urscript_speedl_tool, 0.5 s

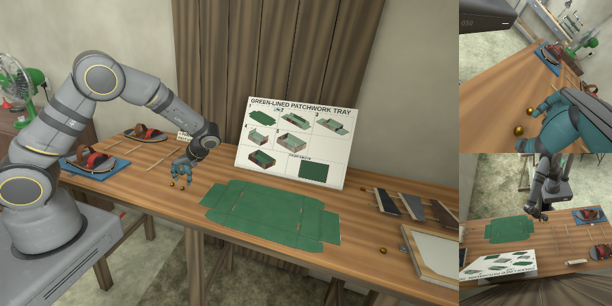R -150 448 664, 0 100 0, -88 0 47, 25, tips 13 14 104, 13 65 105, 6 37 62. Base. Camera 486, 1 45 89, 100 -3 0

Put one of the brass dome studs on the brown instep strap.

speedl(in_tool([0.001, 0.001, 0.030, 0.01, 0.01, 0.00]), a=5)
rq_move(202)
set_thumb([0.000, 0.010, 0.000])
set_index([0.000, -0.010, 0.000])
set_middle([0.000, 0.000, 0.000])
set_base([0.000, 0.000, 0.000])
